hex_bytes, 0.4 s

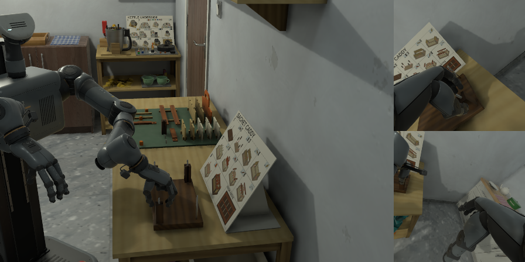R -386 606 996, 0 100 0, 87 0 -49, 96, tips 17 -13 122, 29 106 123, 6 107 125, -18 107 121. L -102 780 1195, 2 100 1, -99 2 -13, 35, tips 17 -21 124, 26 -73 125, 6 -72 125, -13 -40 66. Base. Camera 879, 1 40 92, 100 -2 0

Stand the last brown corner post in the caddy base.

80080080080080080000080080080080080080080080080080080080051C6E25A2800800800A08800800800800800800800800800800800800800800800
